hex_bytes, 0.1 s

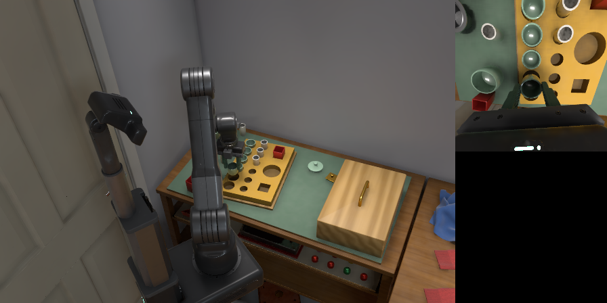R -100 1331 1409, 0 100 0, 96 0 -27, 44. Base. Camera 1445, -6 66 75, 100 9 0

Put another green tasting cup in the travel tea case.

7FF802857800800800AC9800800800
